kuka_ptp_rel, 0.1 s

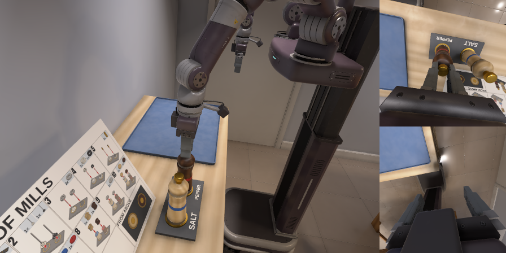R joints 7 10 47 125 -9 -2 2, 266 -211 1064, 0 0 -100, 0 -100 0, 94. L joints 40 50 28 69 -1 33 -41, 410 489 1015, -1 0 -100, 1 100 0, 24. Torso joints 923. Base. Camera 346 1034 1431, 9 -85 -52, -98 -16 8

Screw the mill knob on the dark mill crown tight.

L: PTP_REL {A1 -0.04, A2 0.03, A3 -0.04, A4 0.01, A5 -0.01, A6 -0.07, A7 -11.91}
L: GRIP(0.2)
